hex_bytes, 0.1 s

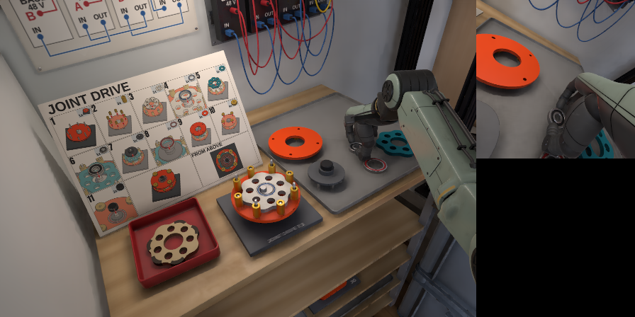R 254 499 629, 0 100 3, -6 -3 100, 20, tips 23 29 129, 23 82 130, 8 53 81, -13 49 72. Base. Camera 504, -7 62 78, 99 11 0

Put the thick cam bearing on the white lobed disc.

7FF7FF7E0800800800F548008008008008008008008017ED8008087ED800800800
